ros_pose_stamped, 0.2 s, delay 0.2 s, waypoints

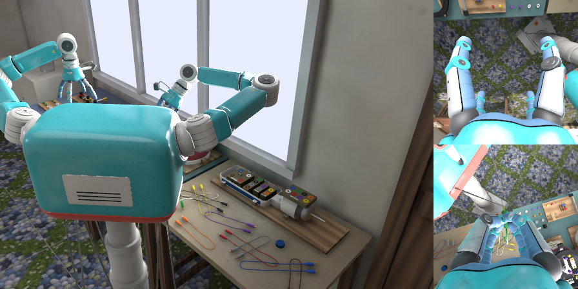R 304 -91 429, -29 56 -77, 90 -11 -42, 2, tips 0 -3 120, 5 0 124, 0 13 120, -13 0 121. L 406 259 469, 0 0 -100, 0 -100 0, 126, tips 0 73 123, 73 0 123, 0 -73 123, -73 0 123. Base. Camera -930 -368 1046, 86 4 -50, 5 -100 2
right_pose: {position: {x: 0.3037, y: -0.0906, z: 0.4292}, orientation: {x: -0.744, y: -0.578, z: -0.062, w: 0.330}}
right_gripper: {position: 0.0022}
right_thumb: {thumb_x: 0.0000, thumb_y: -0.0028, thumb_z: 0.1205}
right_index: {index_x: 0.0048, index_y: 0.0000, index_z: 0.1236}
right_middle: {middle_x: 0.0000, middle_y: 0.0129, middle_z: 0.1203}
right_ring: {ring_x: -0.0132, ring_y: 0.0000, ring_z: 0.1206}
left_pose: {position: {x: 0.4060, y: 0.2591, z: 0.4690}, orientation: {x: 1.000, y: 0.000, z: 0.002, w: 0.000}}
left_gripper: {position: 0.1261}
left_thumb: {thumb_x: 0.0000, thumb_y: 0.0727, thumb_z: 0.1231}
left_index: {index_x: 0.0728, index_y: 0.0000, index_z: 0.1231}
left_middle: {middle_x: 0.0000, middle_y: -0.0728, middle_z: 0.1231}
left_ring: {ring_x: -0.0728, ring_y: 0.0000, ring_z: 0.1231}
base: {forward: 0.0000, left: 0.0000, turn_left: 0.000}

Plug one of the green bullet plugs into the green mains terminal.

right_pose: {position: {x: 0.3117, y: -0.0748, z: 0.5154}, orientation: {x: -0.791, y: -0.478, z: -0.091, w: 0.371}}
right_gripper: {position: 0.0000}
right_thumb: {thumb_x: 0.0000, thumb_y: 0.0242, thumb_z: 0.0946}
right_index: {index_x: -0.0360, index_y: 0.0000, index_z: 0.0738}
right_middle: {middle_x: 0.0000, middle_y: -0.0231, middle_z: 0.0864}
right_ring: {ring_x: 0.0227, ring_y: 0.0000, ring_z: 0.0856}
left_pose: {position: {x: 0.4068, y: 0.2593, z: 0.4694}, orientation: {x: 1.000, y: 0.000, z: -0.001, w: 0.000}}
